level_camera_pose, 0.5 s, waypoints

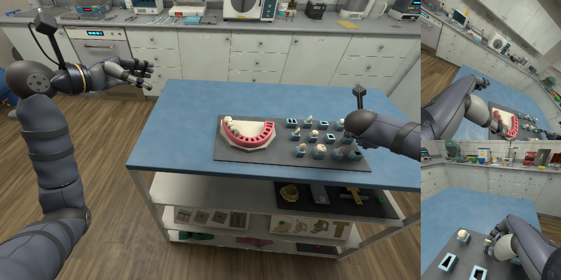R 502 474 480, 5 83 56, 100 0 -10, 3, tips 15 32 124, 16 58 125, 6 44 71, -10 40 63, -21 39 57. L -159 235 454, 92 35 17, 20 -5 -98, 96, tips 15 12 123, 21 -106 124, 4 -106 125, -13 -107 122, -28 -104 102. Camera 524, 0 72 69, 100 0 0
R625618370505583556600500490003t500500500i500500500m500500500r500500500l500500500 L460559364592535517520495402096t500500500i500500500m500500500r500500500l500500500

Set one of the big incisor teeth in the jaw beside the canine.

R625612370505583556600500491001t500503498i501497499m500500494r500500495l500501496 L460559364592535518521495402096
